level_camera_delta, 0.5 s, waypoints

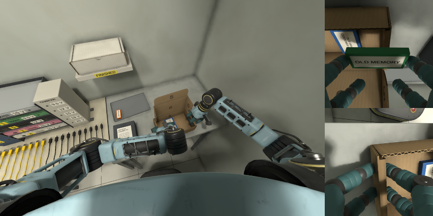R 180 629 309, -20 98 -6, -93 -21 -32, 5, tips 19 -11 131, 19 10 132, -19 12 131, -19 -9 131. L 1 555 224, -19 84 51, -94 -1 -34, 70, tips 18 41 131, 19 -45 131, -19 -27 130, -19 27 130. Base. Head -7 57. Camera 1479, 0 84 54, 100 0 0

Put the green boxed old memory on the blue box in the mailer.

R500500500500500500495t500507498i500485493m500485493r500513494 L549538582493496496486t500496500i500507500m500491500r500509500 B500500500
